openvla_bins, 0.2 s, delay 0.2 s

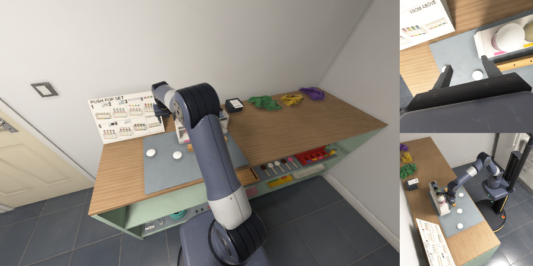R -190 -79 804, -8 49 87, 95 -21 21, 71. Base. Head -17 46. Camera 743, 0 -70 -72

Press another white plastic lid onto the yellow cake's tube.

104 154 132 128 128 128 164 128 128 128 128 128
